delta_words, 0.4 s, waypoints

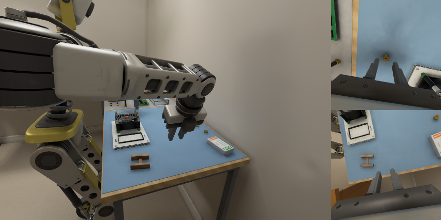R 45 247 418, -15 91 38, 94 1 35, 26. L -179 345 943, 0 100 0, 34 0 -94, 38. Base. Camera 399, 2 36 93, 100 -5 0

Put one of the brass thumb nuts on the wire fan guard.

R right 0 tipaway 0 L left 2 down 39 near 1 B500500500
